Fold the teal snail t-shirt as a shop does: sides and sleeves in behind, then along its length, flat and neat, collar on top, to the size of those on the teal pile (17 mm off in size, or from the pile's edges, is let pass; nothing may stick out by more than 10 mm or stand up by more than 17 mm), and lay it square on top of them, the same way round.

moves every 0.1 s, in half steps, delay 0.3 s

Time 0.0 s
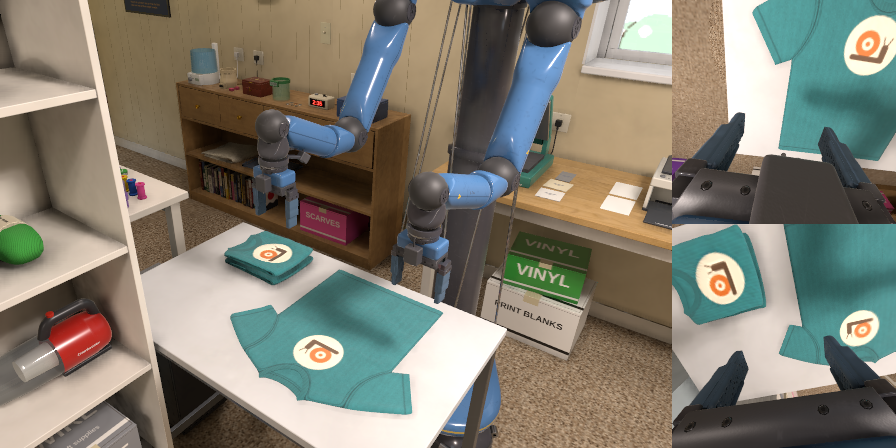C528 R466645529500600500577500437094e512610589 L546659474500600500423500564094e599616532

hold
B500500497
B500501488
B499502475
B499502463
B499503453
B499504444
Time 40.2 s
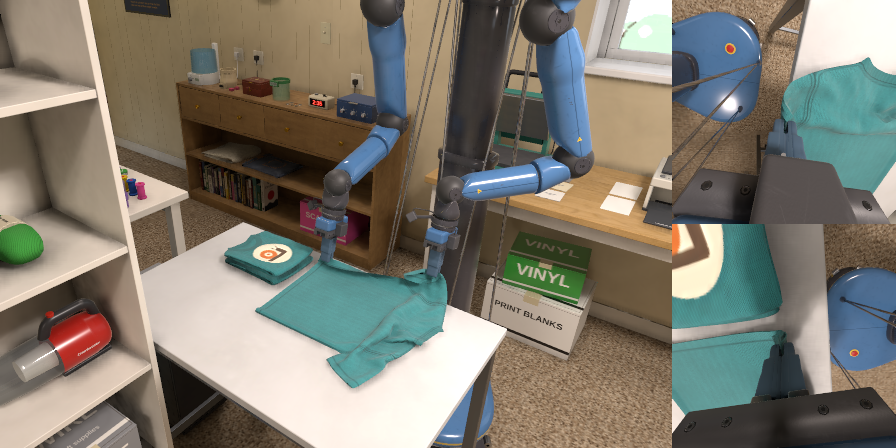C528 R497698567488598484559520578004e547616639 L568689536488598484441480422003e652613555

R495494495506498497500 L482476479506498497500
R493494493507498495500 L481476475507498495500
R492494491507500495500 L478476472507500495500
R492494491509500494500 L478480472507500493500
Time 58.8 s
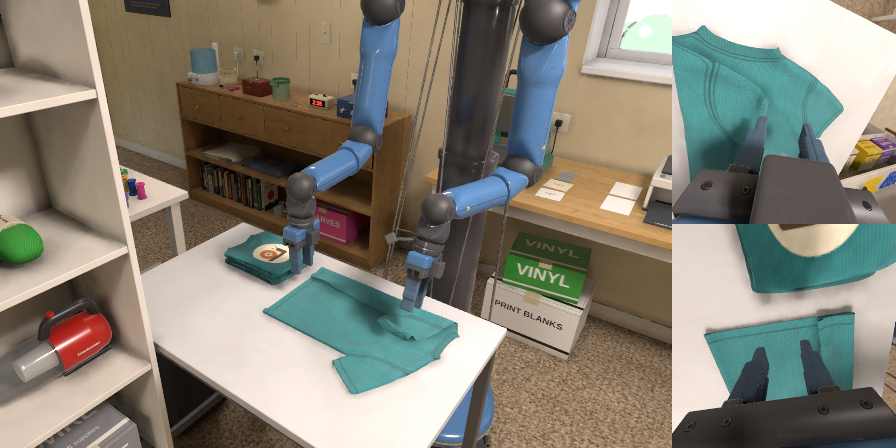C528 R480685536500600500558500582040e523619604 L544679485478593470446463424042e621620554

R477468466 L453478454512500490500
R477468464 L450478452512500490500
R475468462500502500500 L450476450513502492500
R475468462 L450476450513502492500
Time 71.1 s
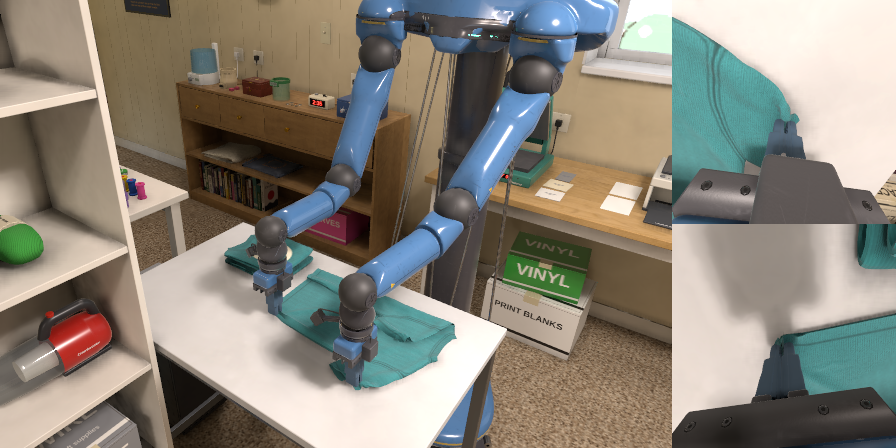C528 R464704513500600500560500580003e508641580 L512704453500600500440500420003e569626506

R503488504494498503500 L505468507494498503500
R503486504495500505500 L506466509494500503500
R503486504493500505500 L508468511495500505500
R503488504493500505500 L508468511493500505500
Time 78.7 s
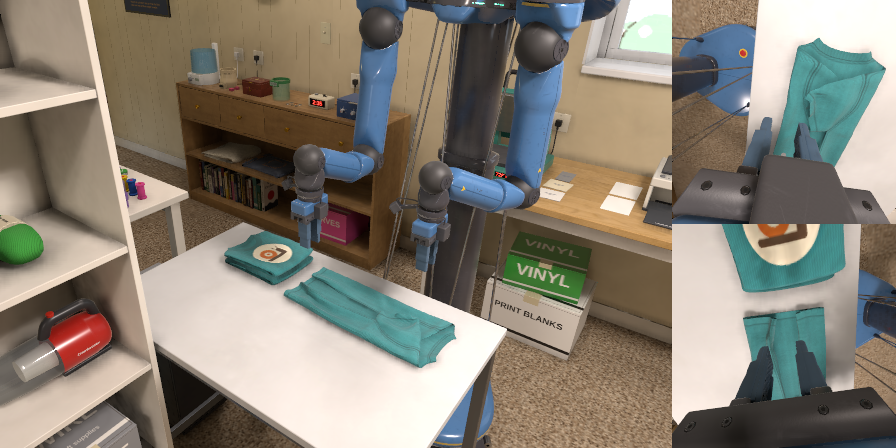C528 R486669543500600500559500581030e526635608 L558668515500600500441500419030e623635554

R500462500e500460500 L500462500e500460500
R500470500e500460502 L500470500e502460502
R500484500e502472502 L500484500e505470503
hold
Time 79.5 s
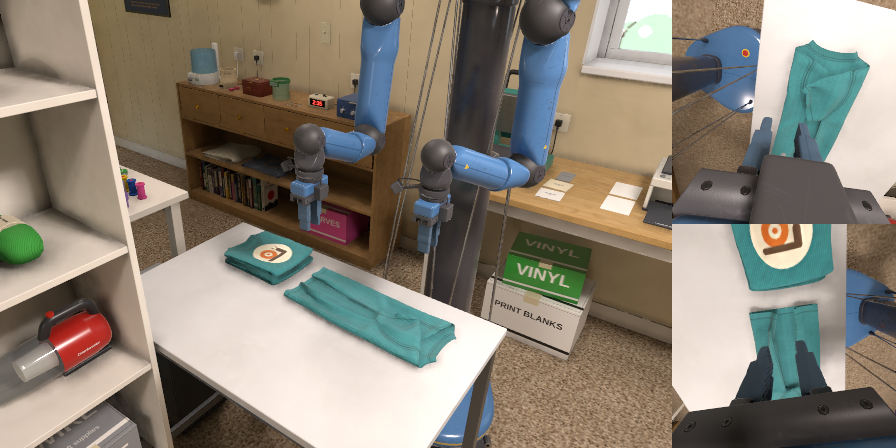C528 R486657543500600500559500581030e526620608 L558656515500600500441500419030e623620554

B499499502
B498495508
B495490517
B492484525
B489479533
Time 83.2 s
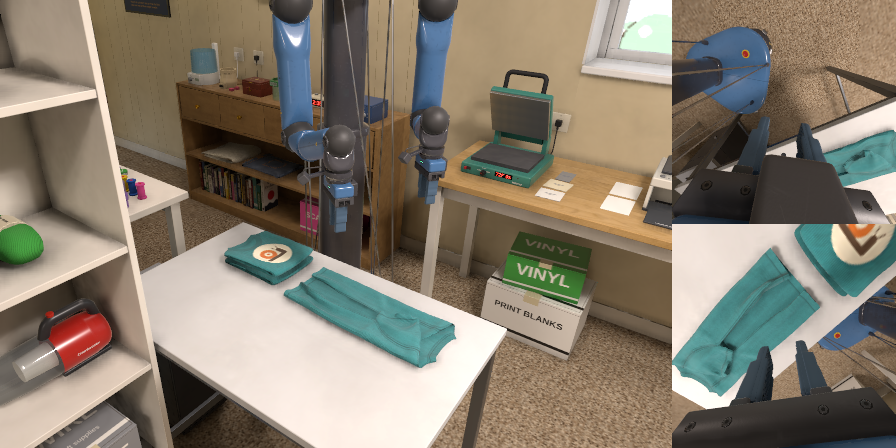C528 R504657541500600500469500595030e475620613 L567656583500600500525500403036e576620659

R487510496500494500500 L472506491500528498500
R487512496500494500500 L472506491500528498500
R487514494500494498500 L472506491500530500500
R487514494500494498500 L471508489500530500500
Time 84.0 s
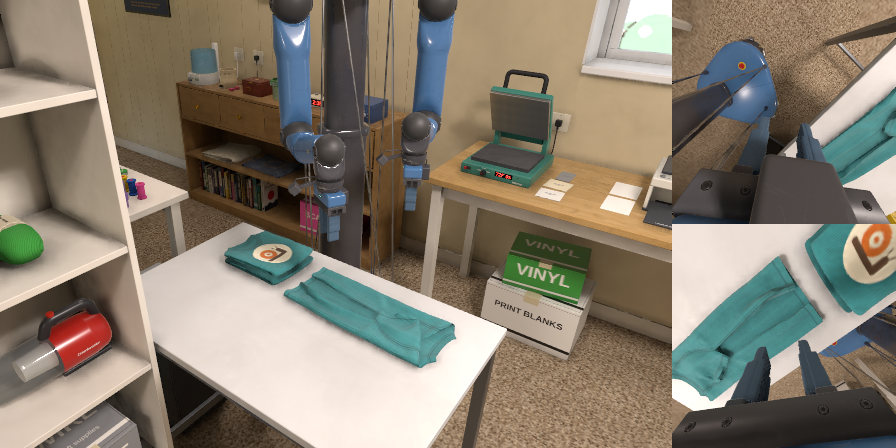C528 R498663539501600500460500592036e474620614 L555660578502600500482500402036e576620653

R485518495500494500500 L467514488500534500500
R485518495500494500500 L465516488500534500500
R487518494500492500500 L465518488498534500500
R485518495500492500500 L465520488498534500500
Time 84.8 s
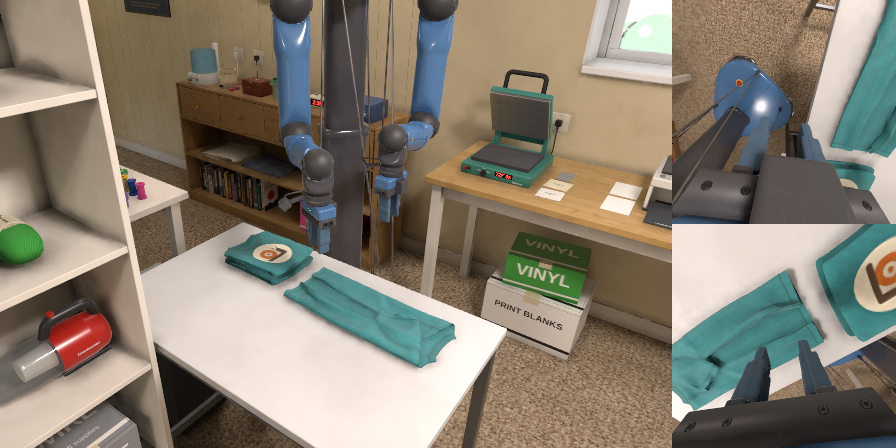C528 R492671537501600501449500586036e473620614 L540667573502600498435500424036e573620646

R485518495500492500500 L463522489498536500500
R485518495500492500500 L463522487498536500500
R485520495500492500500 L465522488500536500500
R485520495500492500500 L465522488500534500500
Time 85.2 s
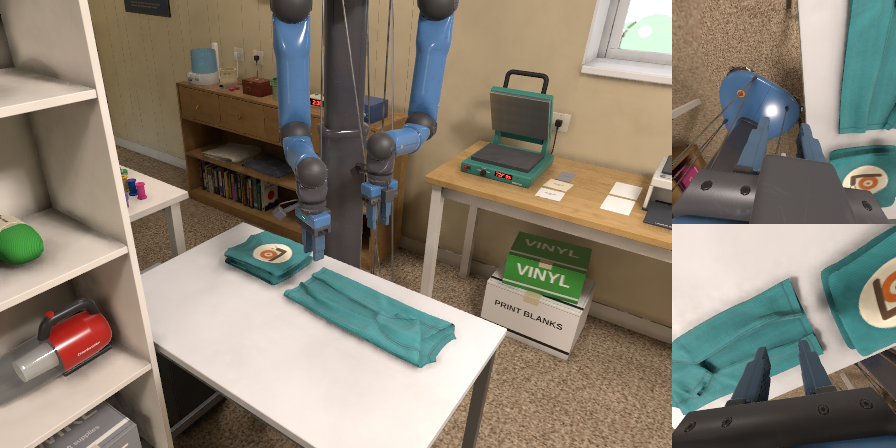C528 R488675536502600502444500583036e473620613 L532671570502600498416501446036e570620641

R485518495500492500500 L465522488500534502500
R484518493500492500500 L465522486498536502500
R485518495500492500500 L465522488498536500500
R485518495500492498500 L465522488498534500500
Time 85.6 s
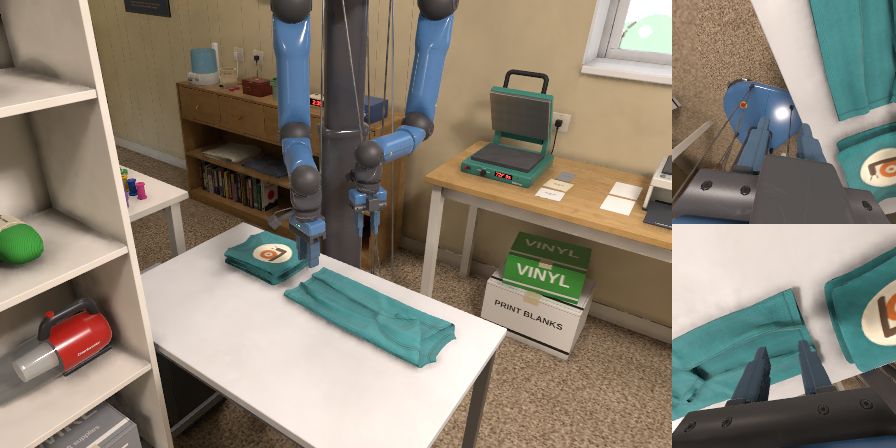C528 R485680535502600502439500579036e473620613 L524677568502600497404501470036e567619637

R485518495500494498500 L465522488500534500500
R485516495500494500500 L466520490500534500500
R485516495500492500500 L468520490498532500500
R487516494500492500500 L469520487498532500500
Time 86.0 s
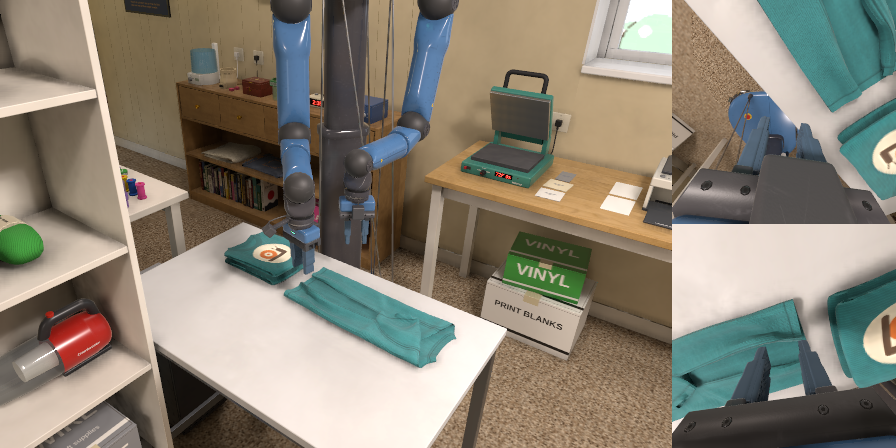C528 R481684533503600502434500575036e472620611 L516682565500600496400500497036e563618633

R487514496500494500500 L470518489500532500500
R487514496500494500500 L470516489500530502500
R487514494502492500500 L470516489498530502500
R487512494500492500500 L472516491498528500500
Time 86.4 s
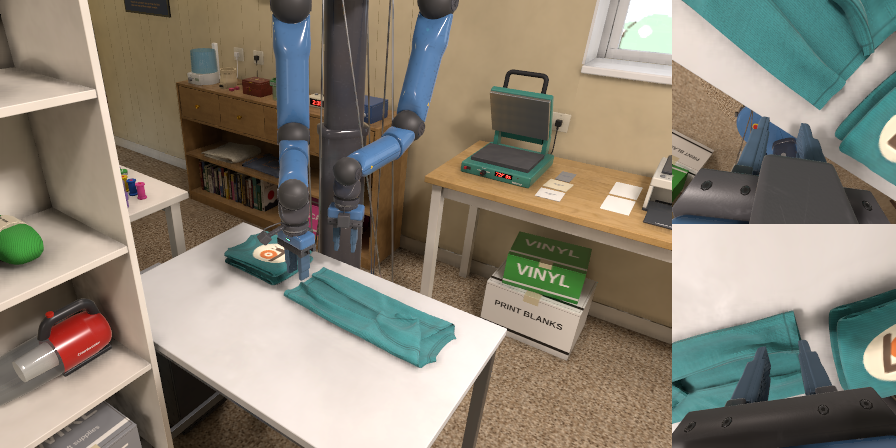C528 R478688532503600503430500572036e472619610 L509687562499600496403500523036e558616628

R489510496500494500500 L472514491500528500500
R489510498500496500500 L472512491500528500500
R489508496500494500500 L474510491498526500500
R489508496500494500500 L476508492498524500500
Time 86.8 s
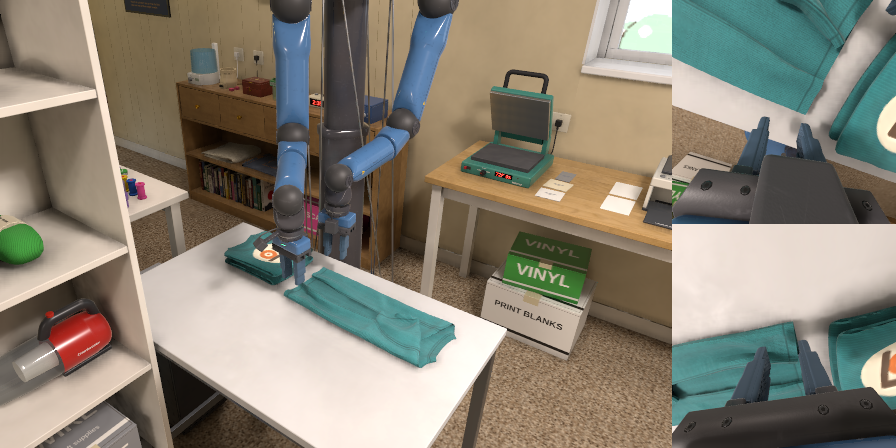C528 R475691531503600503426500568036e472619608 L502690560498600496410500544036e553613624

R489506496500496500500 L478506494500522500500
R493502497500498500500 L487502494
hold
hold
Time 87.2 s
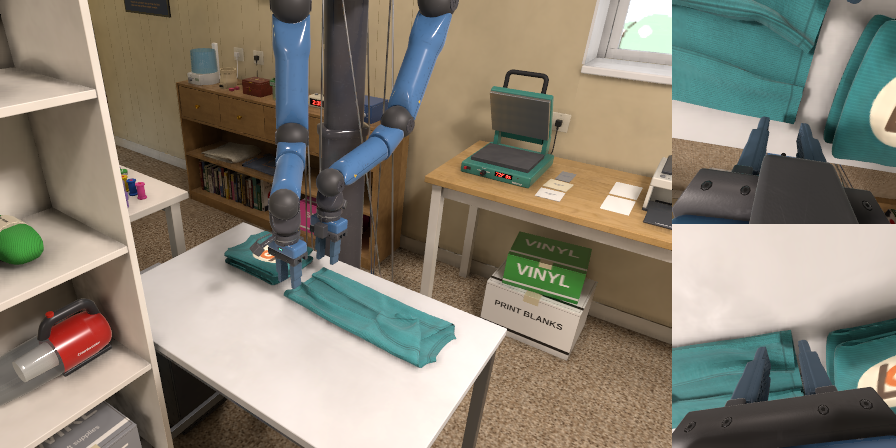C528 R473693530503600504424500565036e471619607 L497693558497600496421500561036e548610619

hold
L500500502
R500500502
R500500502 L500500502500502500500
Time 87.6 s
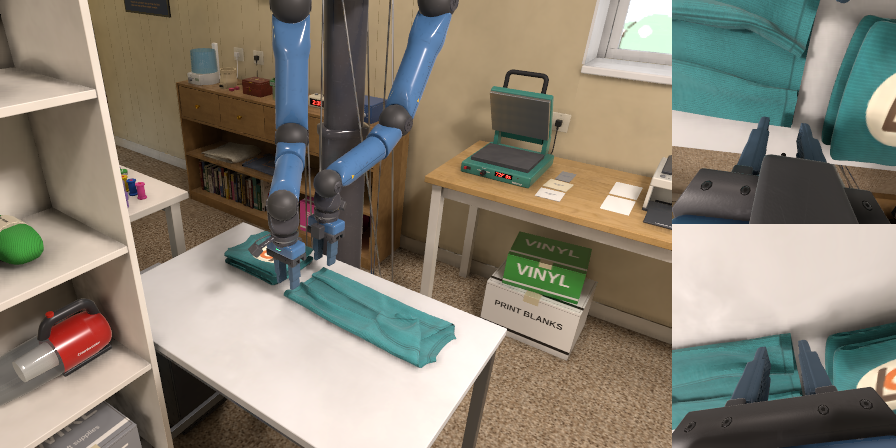C528 R472693530503600504423500564036e471619606 L496693558497600496423500563036e547609618

hold
hold
L500500500
hold
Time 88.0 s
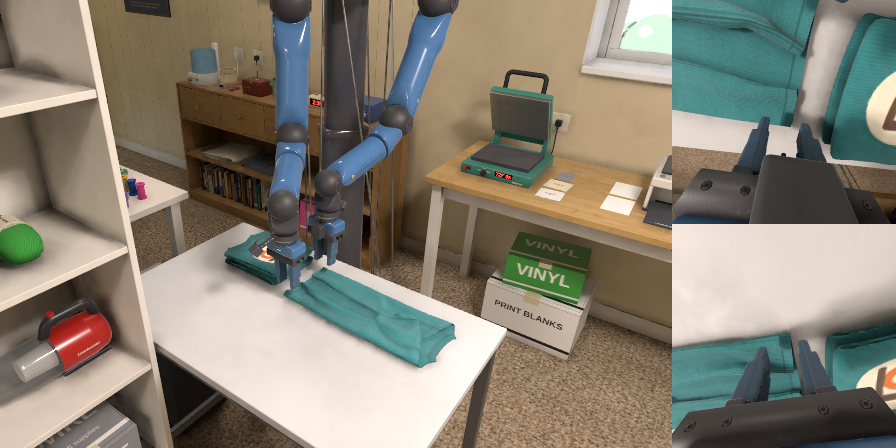C528 R472693530503600504423500564036e471619606 L496693558497600496423500564036e547609618

R502500500 L500500500
R502508500 L502508500
R502516498 L502516498
R504522497 L503522495
R506526497 L503526495
R506528497 L504528497
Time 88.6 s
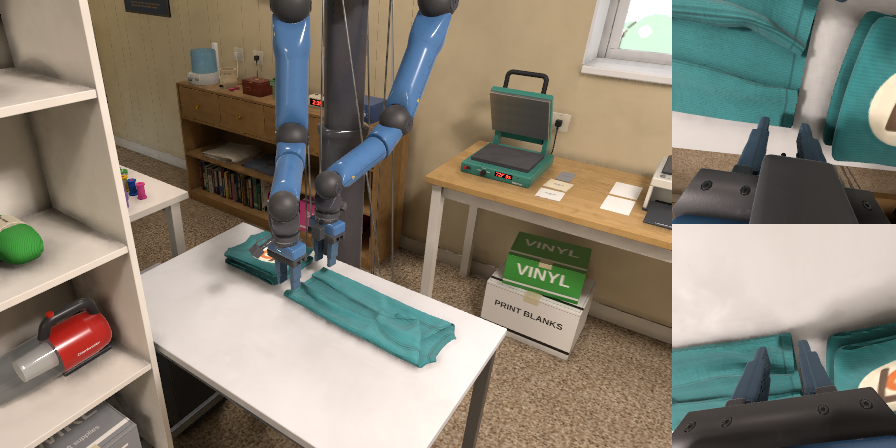C528 R473694530503600504423500564036e471619606 L496694558497600496423500564036e547609618

R503526495 L504526497
R503522495 L504522497
R504518497 L501518496
R502510500 L502510498
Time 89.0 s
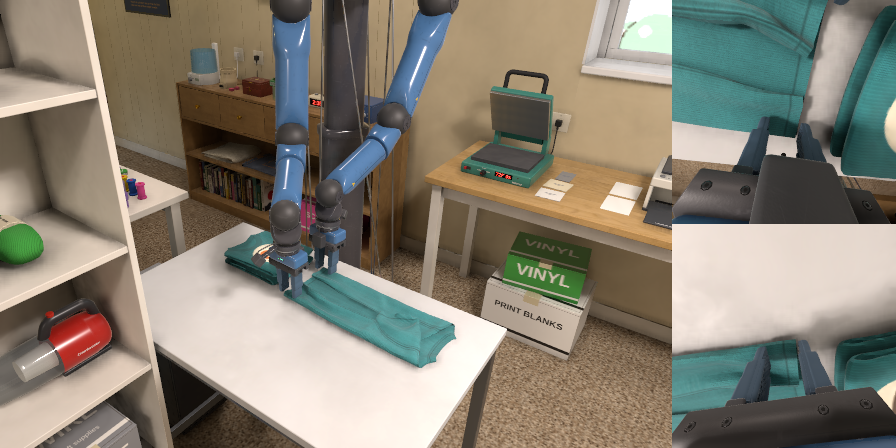C528 R474700529503600504423500564036e471618604 L497700557497600496423500564036e545607615

hold
R500502502
hold
L502504502
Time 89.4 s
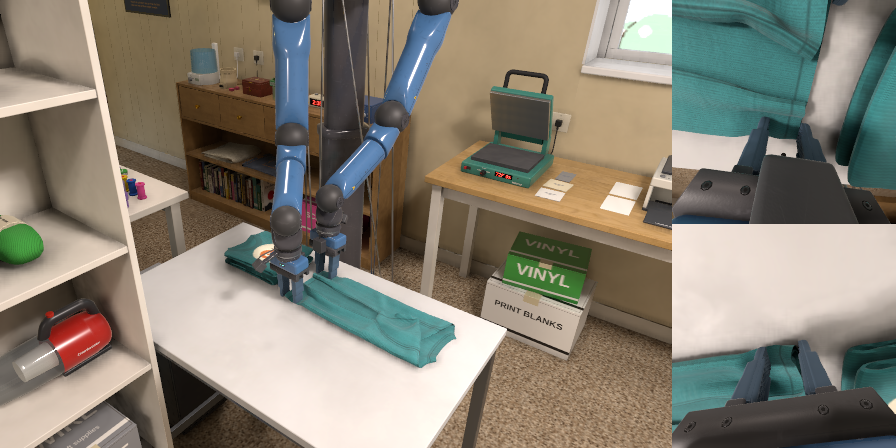C528 R474703528503600504423500564036e472618601 L497703556497600496423500564036e543605612

R500502500502500500491 L502504502500500500491
hold
hold
hold
hold
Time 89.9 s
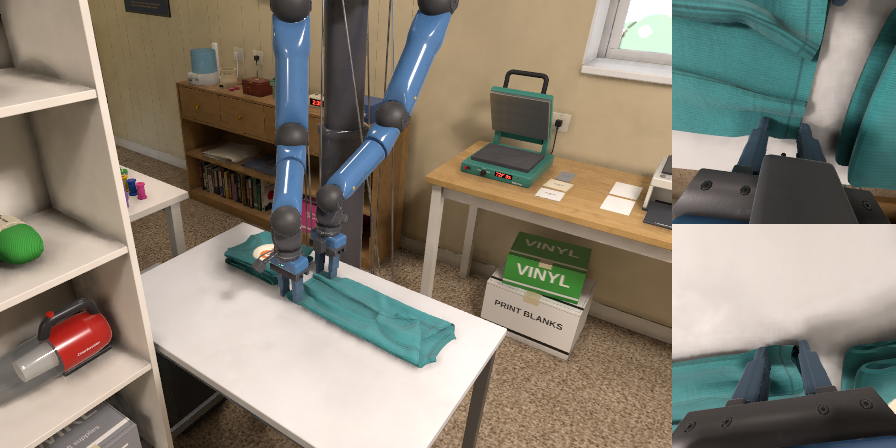C528 R474703528504600504423500564036e471618601 L497703556496600496423500564036e543605612

hold
R498502502500500500492 L502504502502498500492
hold
hold
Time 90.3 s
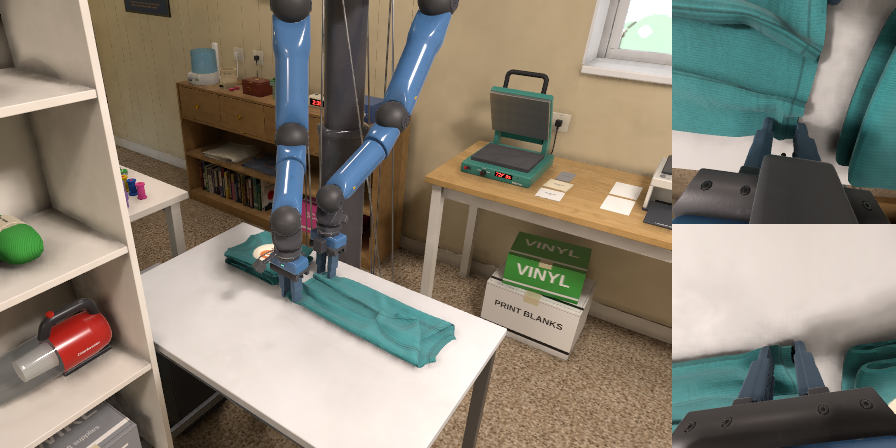C528 R474703528504600504423500564027e471618601 L497703556496600495423500564028e543605612

hold
R500502500500500502492 L502504502500500500492
hold
hold
hold
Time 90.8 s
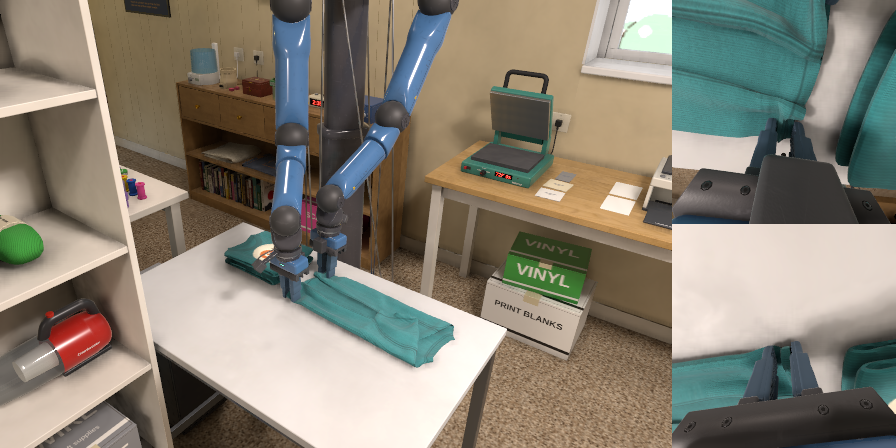C528 R474703528504600504423501564020e471618602 L497703556496600496423500564020e543605612

R498502502500500500494 L503504504500500498493
R498502502500500500494 L503504504500500498493
L500504502
L500504502502500500500
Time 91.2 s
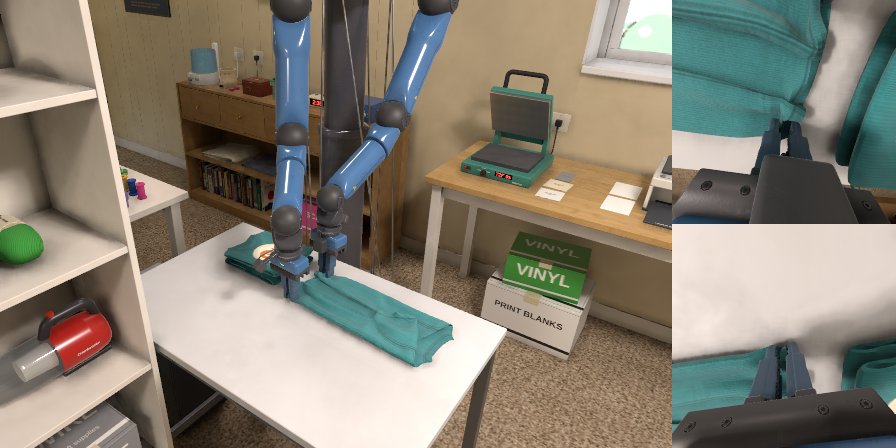C528 R474703528503600504423500564007e472618602 L497703556496600496423500564008e543605612

hold
hold
hold
hold
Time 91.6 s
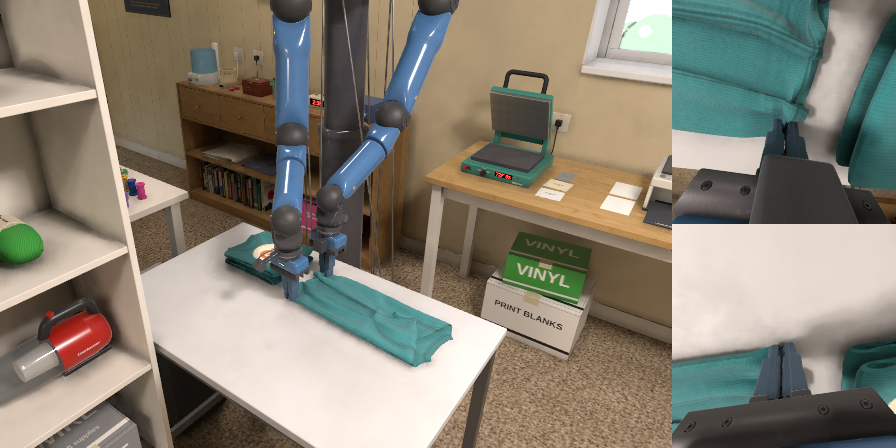C528 R474703528504600503423501564006e472618602 L497703556497600496423500564007e543605612

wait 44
R500490500 L502490502
R502476500502498498500 L504478501498500498500
R504466497499498496500 L504468499496500499500
R504462497499500496500 L506462497496500499500
R506458497499500494500 L507458497495500497500
R509456492499500494500 L509456494495500497500
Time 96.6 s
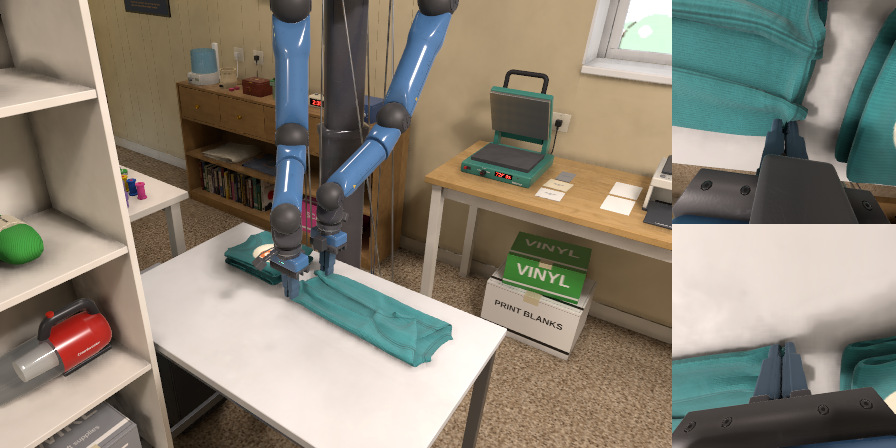C528 R474701528504600504423501564006e471618602 L497701556497600495423501564007e545607614

R510456490499500494500 L511456492493500497500
R512456490499500492500 L512458490493500495500
R514458489499500492500 L514458487493502497500
R516462489499500494500 L516460487496502499500
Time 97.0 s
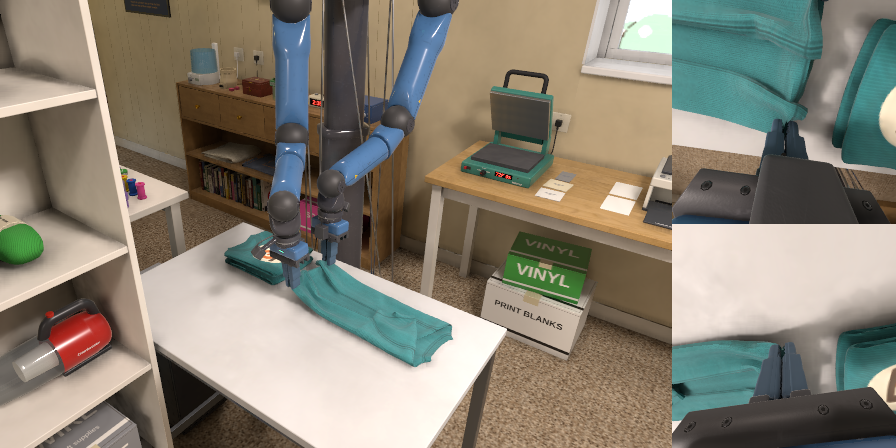C528 R476692527508600503423505564006e471618604 L499692555499600491423504563007e549610619

R520464486501500496500 L518466488496500499500
R520468486501500496500 L520468486
R517472485 L518474486498500500500
R516478487502500498500 L516478487496500501500
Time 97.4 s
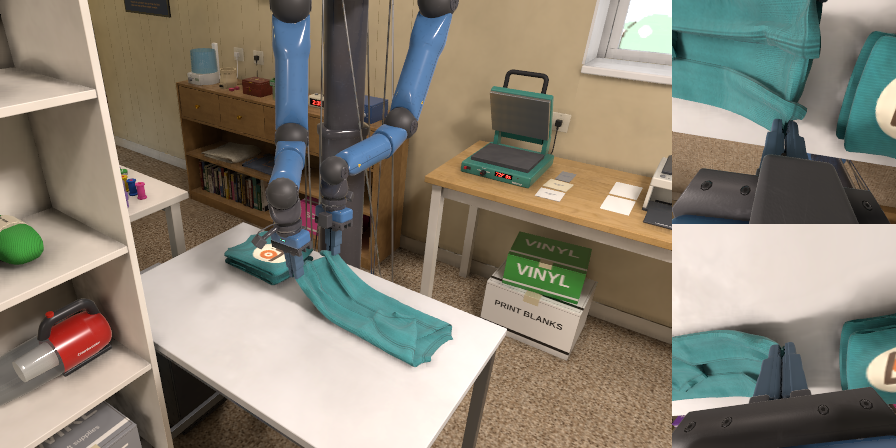C528 R479682525513599502423509564006e471618604 L502682552500599487424509564007e552612622

R509488492 L509488492
hold
R500500502 L500498500
hold
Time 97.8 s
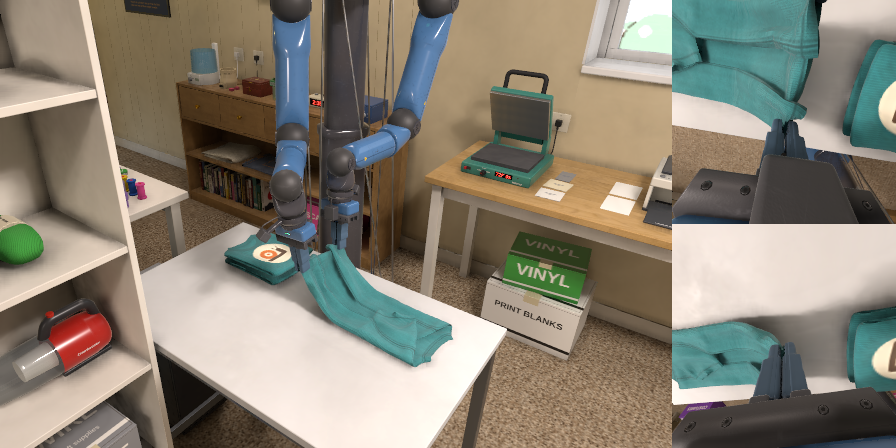C528 R483676522515599502424510564006e472618600 L506676549500599484423510563007e554613623

hold
hold
hold
B501501500
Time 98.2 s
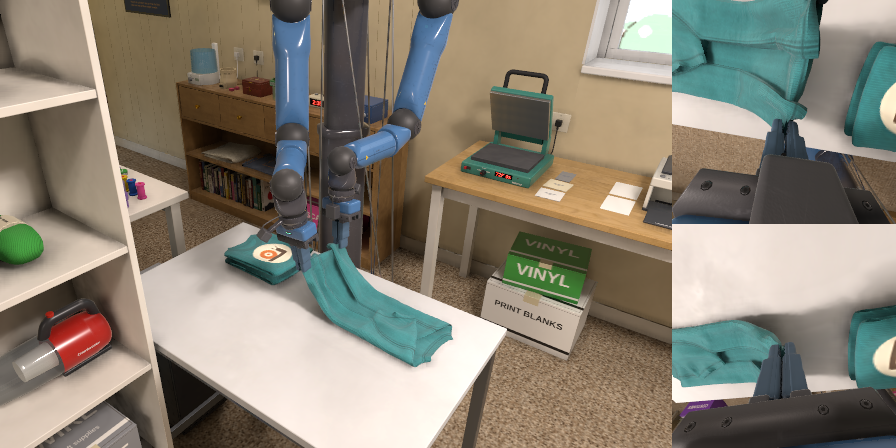C528 R483676521516599503424510564006e472617600 L506676549500599484423511563007e554613623

B504503500
B509506500
B514510500
B519513501
B524516501
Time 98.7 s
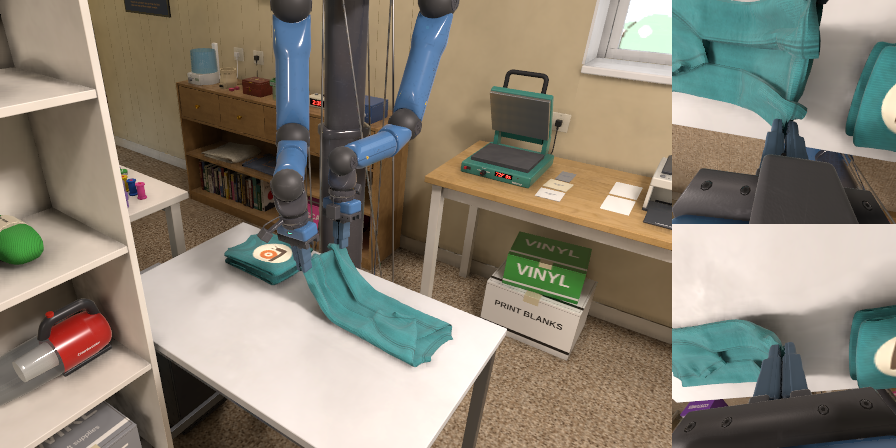C528 R484676521516599503424511564006e473617599 L507676549500599484423511563007e555613622

B528518501
B531520500
B533522500
B534523501
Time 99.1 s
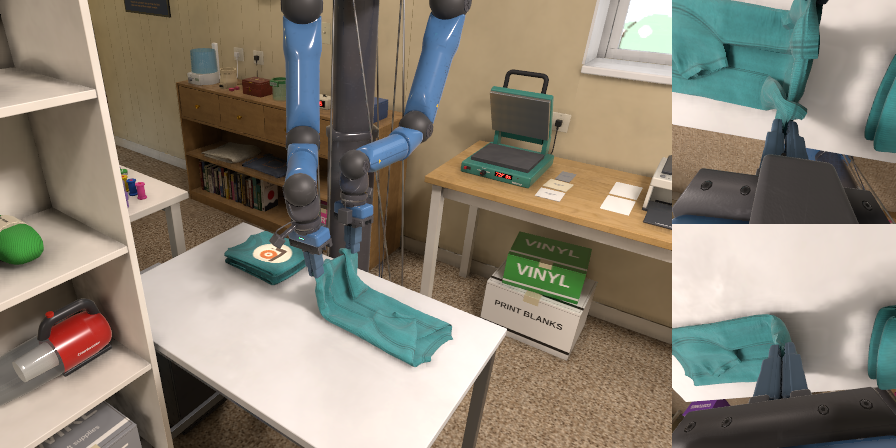C528 R493676513516599503424511564006e480617593 L516676541500599484423511563007e562613616

B535524501
B535524501
B535524501
B534522501
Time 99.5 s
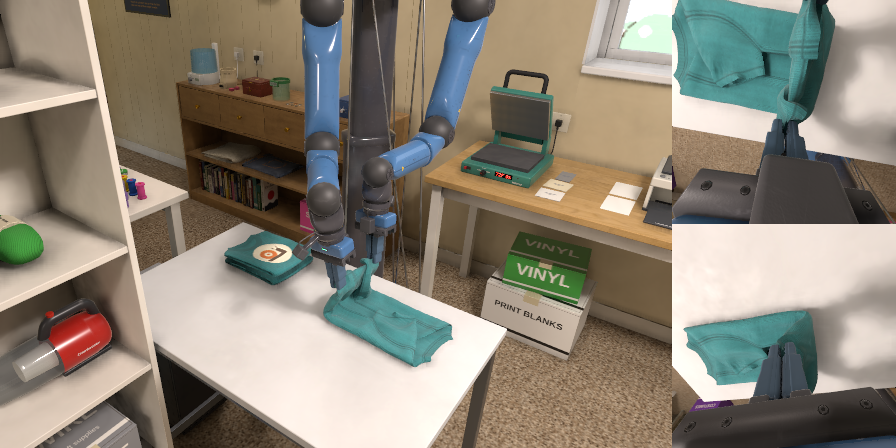C528 R506676501516599503423510563006e493617581 L529676529500599484423511563007e575613604

B532521501
B529519500
B525517500
B521514500
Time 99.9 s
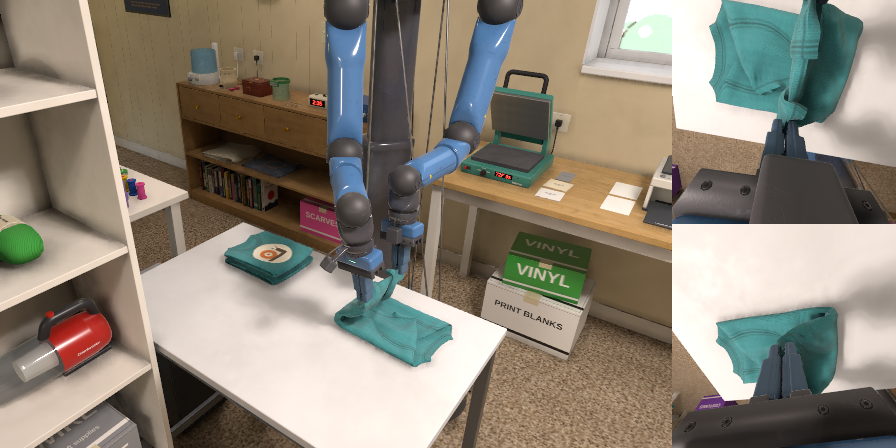C528 R521676489516599503423510563006e508617569 L544676517500599484423510563007e590613592

B516511501
B511508501
B507505500
hold
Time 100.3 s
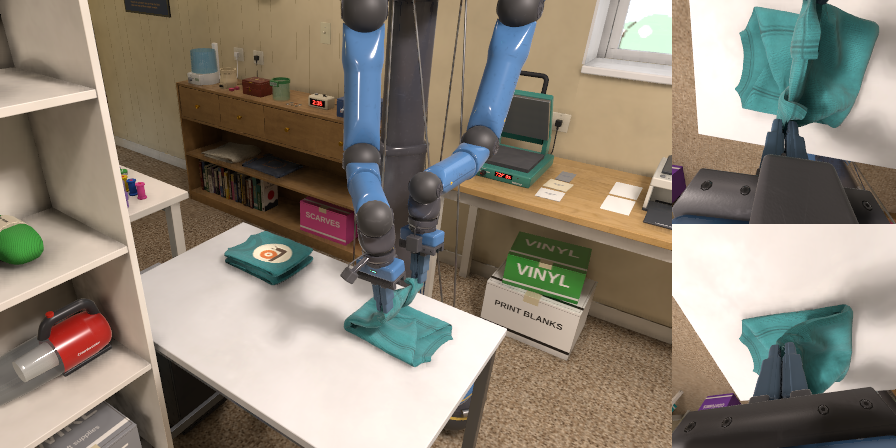C528 R531676481516599503423510563006e518617560 L554676508500599484423510563007e600613583

hold
hold
hold
hold
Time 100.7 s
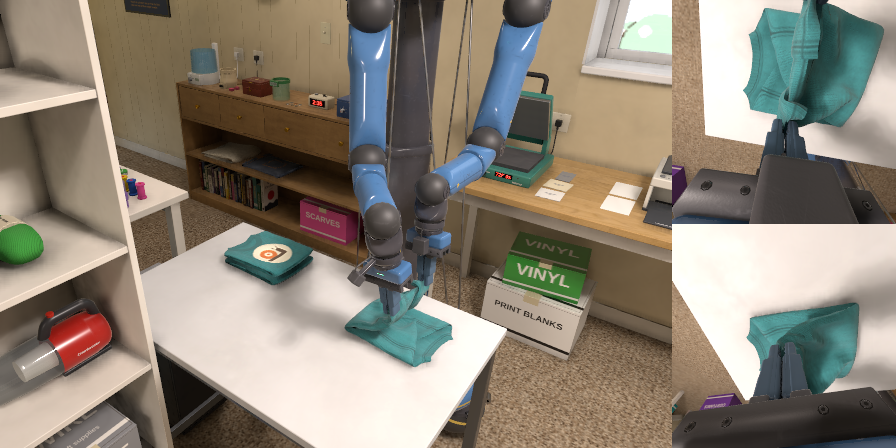C528 R534676479516599503423510563006e522617557 L557676507500599484423510563007e604613581

hold
R502502500 L502502500
R500514500e500514500 L500514500e500514500
R498528500e500530500 L498528500e500530500
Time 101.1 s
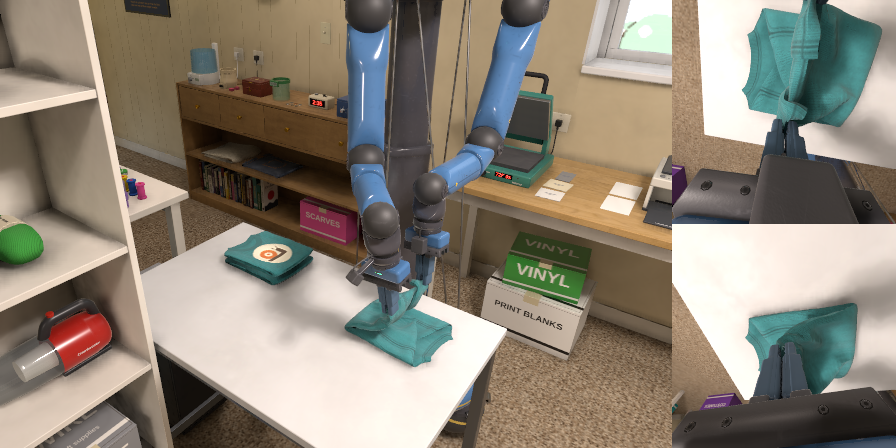C528 R533676479516599503423510563006e521617557 L556676507500599484423511563007e603613581

R498534500e500538500 L498534500e500538500
R500528500e500532500 L500528500e500532500
R502516500e500518500 L502516500e500518500
hold
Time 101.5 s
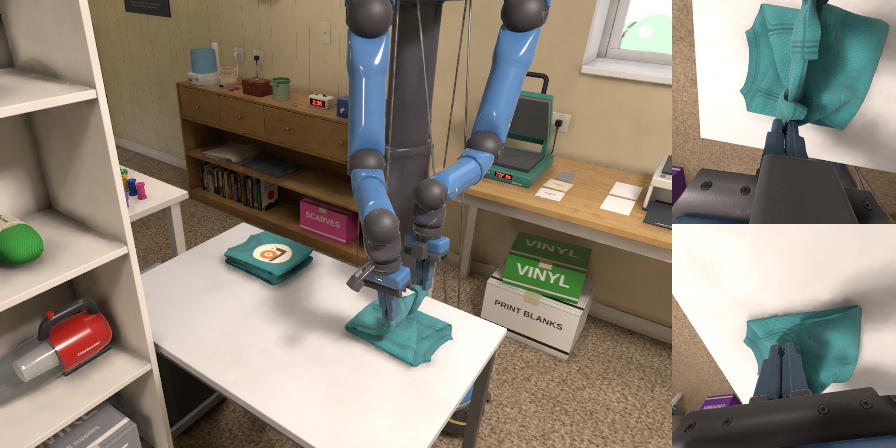C528 R533680479516599503423510563006e522621557 L556680507500599484423511563007e603616581

hold
hold
hold
R504506497503500506500 L504504497505500503500
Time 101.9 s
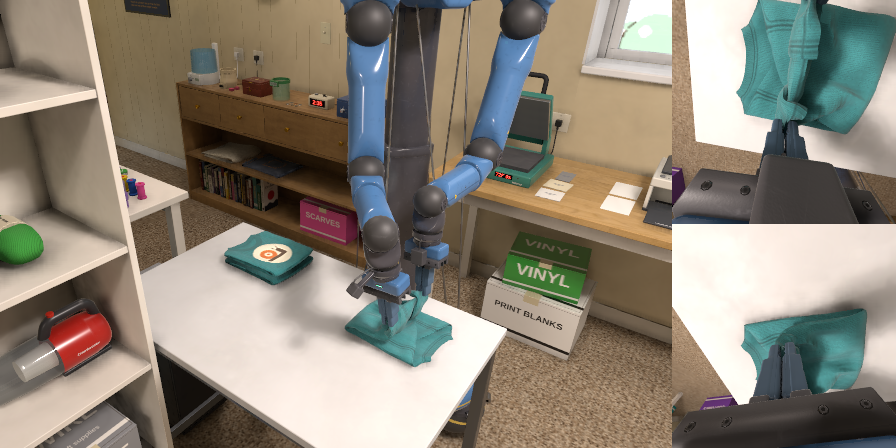C528 R533683479516599503423510563006e522625557 L556683507500599484423511563007e603621581

R507510495506500511500 L507510495510500508500
R511514492509500515500 L511514492512500512500
R512516490509500517500 L515518491515502514500
R511518492512500518490 L513520492515502515500
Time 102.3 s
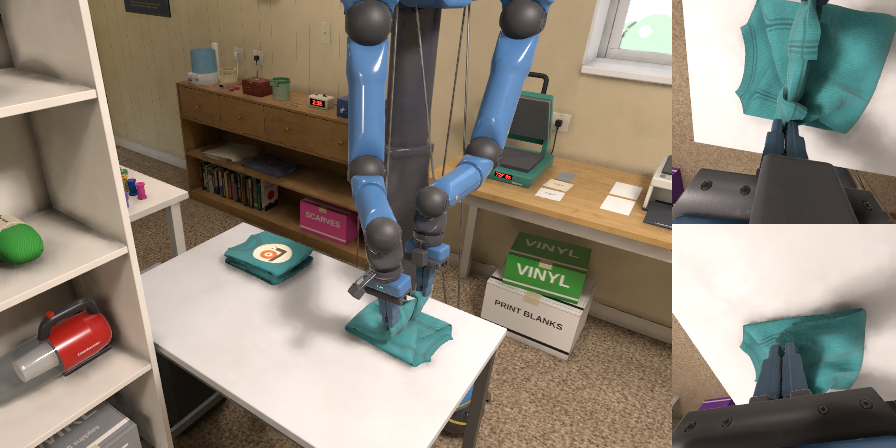C528 R534684479513599504423507563006e522625556 L557684506499599486423508563007e604620580

R511518492512500518500 L511520492517500515500
R513520492512500520500 L511520492517500515500
R511522492512500520500 L513520492517502517500
R511522492512500520500 L511522492517502517500
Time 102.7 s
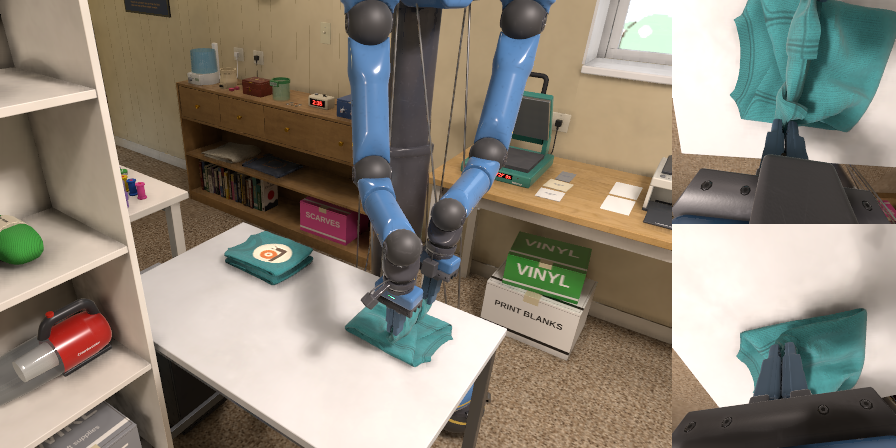C528 R536688477500599513423492563005e525622549 L559688504488599498423492564007e605619576

R509522492512500520500 L509522492517500515500
R509520492512500518500 L509522492515500514500
R507520493509500515500 L507520495513502514500
R505518495508500513500 L506518497510502512500
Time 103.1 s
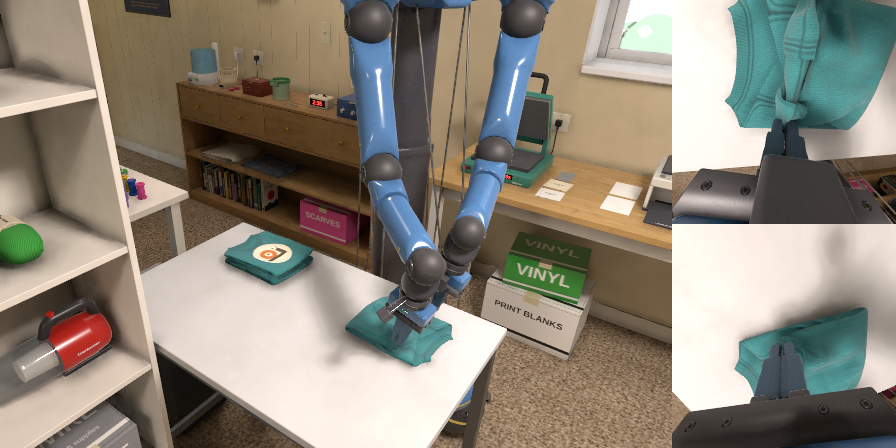C528 R539693475485596522426474562004e530617539 L562693503476596511426474562007e606616568

R504514499506500511500 L506514497510500508500
R502508500503500507500 L502508498505500505500
L500502500
hold
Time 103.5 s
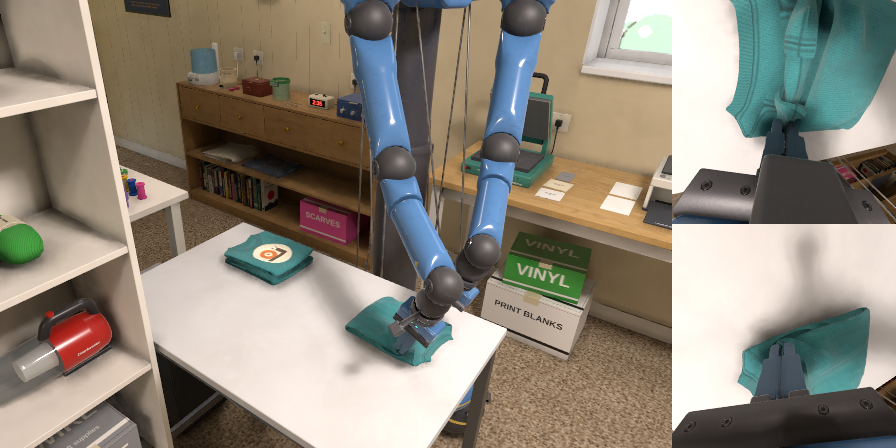C528 R540698473474592529429461559004e535609526 L563698501467592521429461559006e607610559

hold
hold
hold
hold
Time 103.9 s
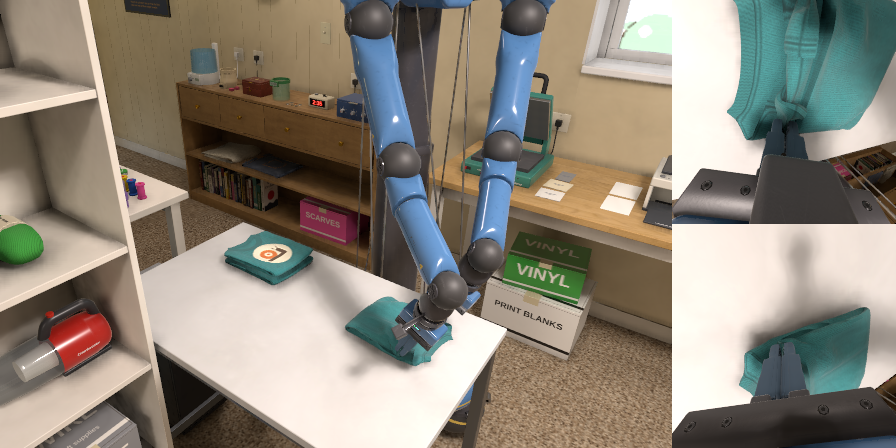C528 R540698473472591530430459559004e537605522 L563698501465591522430459559006e607608556

R498500500 L498500500
hold
hold
hold
hold
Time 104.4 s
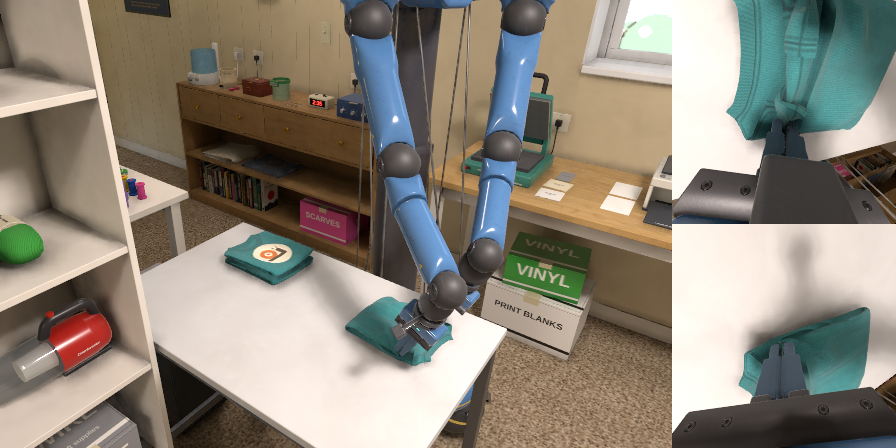C528 R540698473472591530430459559004e537605523 L563698501466591522430460559006e606608556

R500500500497500496510 L502498498497500496508
R502498500495500493524 L504498497495500493522
R504496499494500491500 L504496499494500491500
R505494495492498491536 L506494497492500491534
R509496492490500490500 L509496492490500490500
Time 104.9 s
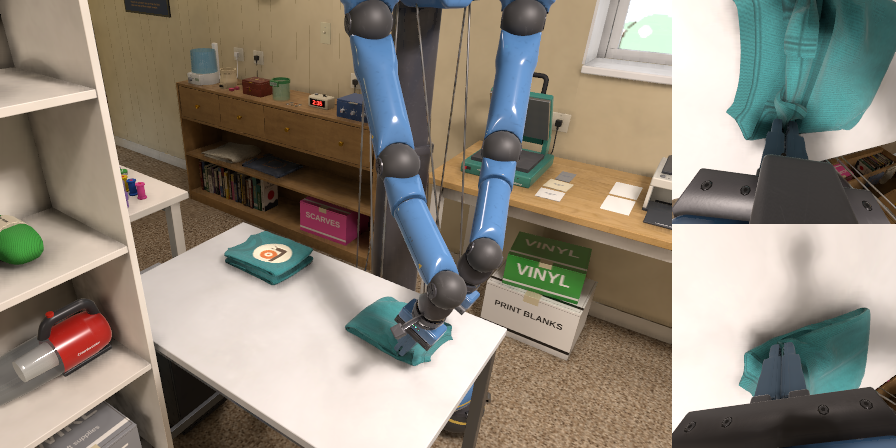C528 R540698473473592529430461559004e537607524 L563698501467592521430461559006e606609556

R513496492489500486527 L512496490489500486511
R516494487489500486500 L516494487489500486500
R516494487490500488504 L516494487489500486504
R518492486490500490500 L516492487490500490500
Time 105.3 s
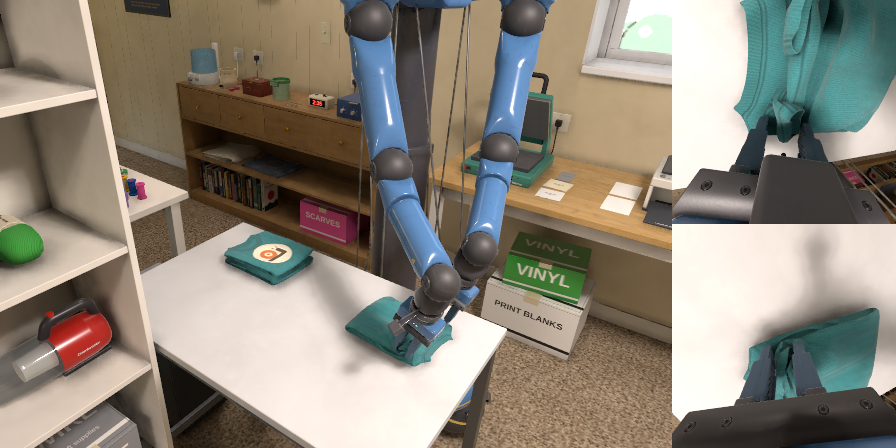C528 R541698472480595524427470561032e534612530 L565697500473595515427470561040e606611560

R516488487492500491504 L516488487493500493504
R512480490 L513480492
R507472495 L507472495500500498500
R500468500 L500468500
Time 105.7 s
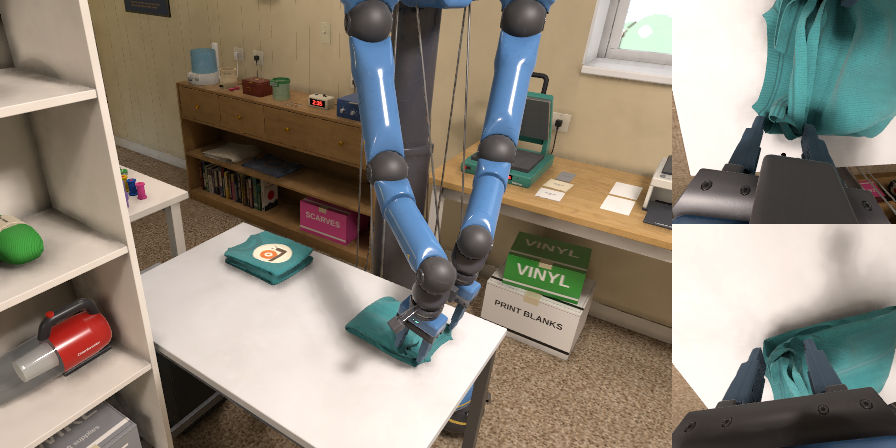C528 R545696469489598516425482563048e532615534 L568696497483598507425482563048e606613563

R493468505 L495468505
R493480505 L495478505
R498492502
hold
